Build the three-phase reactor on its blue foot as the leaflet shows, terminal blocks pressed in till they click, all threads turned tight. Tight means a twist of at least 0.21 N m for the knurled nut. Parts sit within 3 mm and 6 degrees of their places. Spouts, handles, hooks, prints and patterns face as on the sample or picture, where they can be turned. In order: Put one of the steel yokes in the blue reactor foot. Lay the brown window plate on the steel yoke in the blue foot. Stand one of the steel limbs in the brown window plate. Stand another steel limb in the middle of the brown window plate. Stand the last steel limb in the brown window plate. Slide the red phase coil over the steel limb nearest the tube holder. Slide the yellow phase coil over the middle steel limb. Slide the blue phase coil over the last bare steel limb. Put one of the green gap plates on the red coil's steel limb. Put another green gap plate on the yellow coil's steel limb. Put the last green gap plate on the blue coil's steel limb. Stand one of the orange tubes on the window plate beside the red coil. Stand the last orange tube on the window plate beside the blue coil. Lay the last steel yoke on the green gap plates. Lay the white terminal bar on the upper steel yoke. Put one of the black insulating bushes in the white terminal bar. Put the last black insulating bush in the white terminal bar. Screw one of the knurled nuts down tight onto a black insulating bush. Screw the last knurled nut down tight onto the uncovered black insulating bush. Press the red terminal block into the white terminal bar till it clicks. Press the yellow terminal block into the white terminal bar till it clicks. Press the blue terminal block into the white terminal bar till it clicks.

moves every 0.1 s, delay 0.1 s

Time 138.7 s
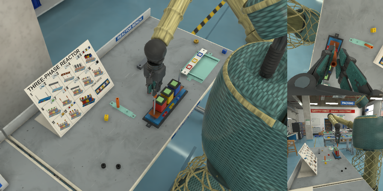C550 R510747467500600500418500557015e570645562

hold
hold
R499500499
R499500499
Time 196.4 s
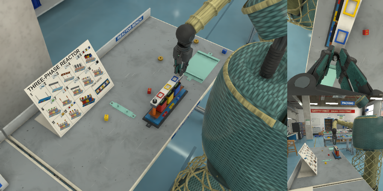C550 R545766517500600500418500558017e635666585

R500506499
R500500499
hold
hold
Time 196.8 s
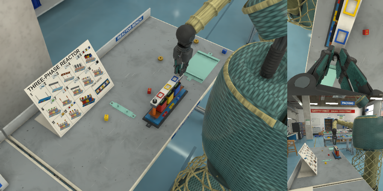C550 R545766517500600500418500558017e635666585

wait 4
R500499500
R499500500
R499502499
R500504499
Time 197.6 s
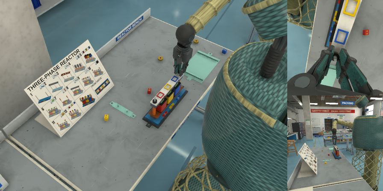C550 R545767517500600500418500558017e634666585

R500505500
R500504500
hold
hold
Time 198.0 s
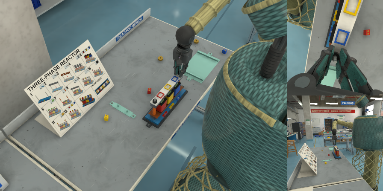C550 R545768517500600500418500558017e634667585

R500500499500500500517
hold
hold
hold
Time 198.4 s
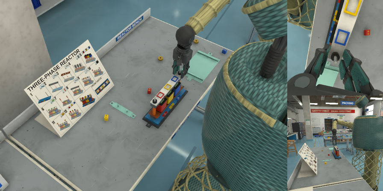C550 R545769517500600500418500558034e634667585

R499499500
R500491501500499500500
R502482504500497500520
R509487518500495500500e531502499
R516500533500493500500e544514499
